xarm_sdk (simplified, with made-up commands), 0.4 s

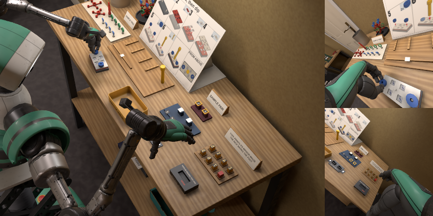R 364 -472 262, 0 0 -100, 100 0 0, 96, tips 15 -12 123, 21 106 124, 4 106 125, -13 107 122, -28 104 102. L 531 259 46, 0 0 -100, -80 -60 1, 9, tips 15 -35 123, 24 -60 124, 6 -58 124, -10 -41 61, -22 -40 56. Base. Camera -129 -1064 1292, 41 52 -75, 79 -61 1
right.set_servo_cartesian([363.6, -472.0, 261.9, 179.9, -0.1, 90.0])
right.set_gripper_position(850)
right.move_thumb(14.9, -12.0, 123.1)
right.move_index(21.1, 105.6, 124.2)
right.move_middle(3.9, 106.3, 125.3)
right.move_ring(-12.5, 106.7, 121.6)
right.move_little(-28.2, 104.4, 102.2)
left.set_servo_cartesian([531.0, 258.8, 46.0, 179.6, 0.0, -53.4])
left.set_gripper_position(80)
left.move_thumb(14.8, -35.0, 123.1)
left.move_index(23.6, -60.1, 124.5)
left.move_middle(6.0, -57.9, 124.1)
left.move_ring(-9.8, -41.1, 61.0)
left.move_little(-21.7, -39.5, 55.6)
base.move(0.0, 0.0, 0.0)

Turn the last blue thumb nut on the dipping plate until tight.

right.set_servo_cartesian([364.9, -471.8, 261.5, 180.0, 0.0, 90.0])
left.set_servo_cartesian([534.5, 262.4, 38.6, 179.5, 0.1, -102.9])
left.set_gripper_position(0)
left.move_thumb(15.2, -39.7, 121.9)
left.move_index(23.3, -58.7, 124.8)
left.move_middle(6.0, -57.7, 124.1)
left.move_ring(-9.9, -40.4, 61.3)
left.move_little(-21.5, -39.5, 55.5)
base.move(0.0, -0.1, 0.0)
